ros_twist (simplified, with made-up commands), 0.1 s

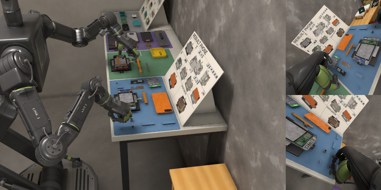R 407 -181 32, 1 0 -100, 100 -6 1, 0, tips 18 37 106, 19 55 108, 7 44 65, -9 41 58, -21 41 52. L 472 170 144, 0 0 -100, -87 49 0, 25, tips 16 -19 106, 17 -75 108, 7 -44 75, -10 -40 66, -21 -39 59. Base. Camera 372 -1207 868, 10 82 -56, 99 -13 -1

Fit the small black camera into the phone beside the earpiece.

right_twist: {linear: {x: 0.025, y: 0.173, z: 0.059}, angular: {x: 0.00, y: 0.00, z: 0.00}}
right_gripper: {position: 0.000}
right_thumb: {thumb_x: 0.000, thumb_y: 0.000, thumb_z: 0.000}
right_index: {index_x: 0.000, index_y: 0.000, index_z: 0.000}
right_middle: {middle_x: 0.000, middle_y: 0.000, middle_z: 0.000}
right_ring: {ring_x: 0.000, ring_y: 0.000, ring_z: 0.000}
right_little: {little_x: 0.000, little_y: 0.000, little_z: 0.000}
left_twist: {linear: {x: 0.000, y: 0.000, z: 0.000}, angular: {x: 0.00, y: 0.00, z: 0.00}}
left_gripper: {position: 0.025}
left_thumb: {thumb_x: 0.000, thumb_y: 0.000, thumb_z: 0.000}
left_index: {index_x: 0.000, index_y: 0.000, index_z: 0.000}
left_middle: {middle_x: 0.000, middle_y: 0.000, middle_z: 0.000}
left_ring: {ring_x: 0.000, ring_y: 0.000, ring_z: 0.000}
left_little: {little_x: 0.000, little_y: 0.000, little_z: 0.000}
cmd_vel: {linear: {x: 0.000, y: 0.000}, angular: {z: 0.00}}
